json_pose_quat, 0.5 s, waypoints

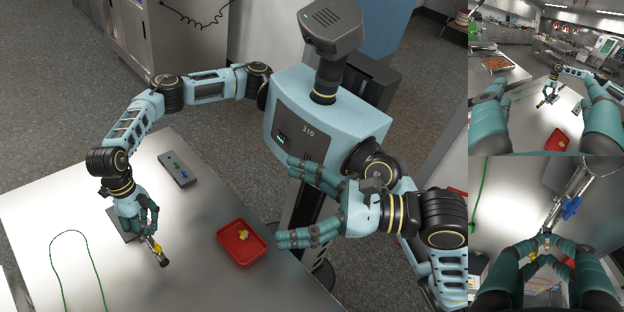R 551 -68 968, -16 27 -95, -87 -49 0, 0, tips 18 -6 131, 19 10 131, -19 5 130, -19 -5 130. L 414 233 1291, 60 -78 -19, -74 -63 24, 112, tips 19 66 131, 19 -66 131, -19 -66 131, -19 66 131. Base. Camera 723 439 1738, -47 -53 -70, -79 61 6
{"right": {"position": [0.551, -0.068, 0.968], "rotation": [0.078, -0.852, 0.498, 0.139], "gripper": 0.000, "thumb": [0.018, -0.006, 0.131], "index": [0.019, 0.010, 0.131], "middle": [-0.019, 0.005, 0.130], "ring": [-0.019, -0.005, 0.130]}, "left": {"position": [0.414, 0.233, 1.291], "rotation": [0.348, 0.729, -0.253, 0.533], "gripper": 0.112, "thumb": [0.019, 0.066, 0.131], "index": [0.019, -0.066, 0.131], "middle": [-0.019, -0.066, 0.131], "ring": [-0.019, 0.066, 0.131]}, "base": [0.000, 0.000, 0.000]}

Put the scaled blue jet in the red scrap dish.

{"right": {"position": [0.551, -0.069, 1.034], "rotation": [0.077, -0.863, 0.480, 0.139], "thumb": [0.019, 0.006, 0.124], "index": [0.019, -0.010, 0.120], "middle": [-0.019, -0.011, 0.121], "ring": [-0.019, 0.011, 0.121]}, "left": {"position": [0.414, 0.232, 1.291], "rotation": [0.347, 0.729, -0.254, 0.533]}}
